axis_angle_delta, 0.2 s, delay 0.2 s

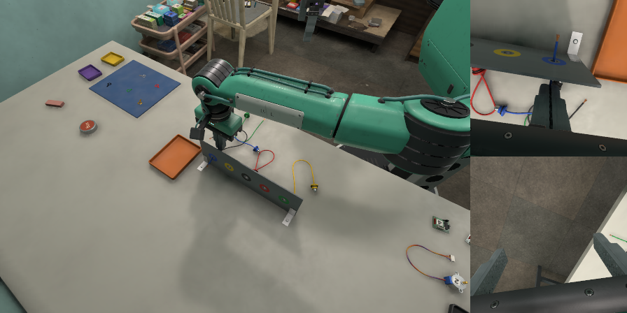R 548 -97 225, 0 0 -100, 0 100 0, 110. L 786 227 69, 0 -1 -100, 83 -55 1, 1. Camera 728 624 589, 3 -56 -82, -100 -3 -1

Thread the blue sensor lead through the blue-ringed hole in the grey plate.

right position: 0.0 0.0 0.0; rotation: 0.24 -0.97 -0.04 0.1
left position: 0.9 1.5 -0.2; rotation: 0.28 -0.96 0.00 0.2; gripper: 0.0
